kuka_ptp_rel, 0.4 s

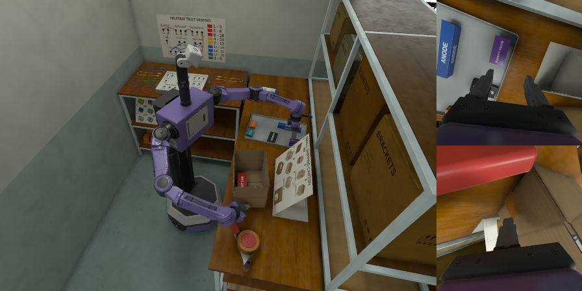R joints 71 48 105 64 -26 -81 -39, 631 -219 82, 12 80 -59, -91 32 25, 0. L joints 80 52 112 72 -61 -121 -94, 606 391 139, 8 1 -100, 46 -89 3, 66. Torso joints 788. Base. Camera 927 -859 1276, -42 56 -72, 81 59 -1

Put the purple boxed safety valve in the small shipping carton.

R: PTP_REL {A1 0.01, A2 0.04, A3 -0.01, A4 0.06, A5 0.00, A6 0.02, A7 0.02}
L: PTP_REL {A1 -0.36, A2 1.13, A3 -0.13, A4 -1.52, A5 -1.54, A6 1.99, A7 -7.59}
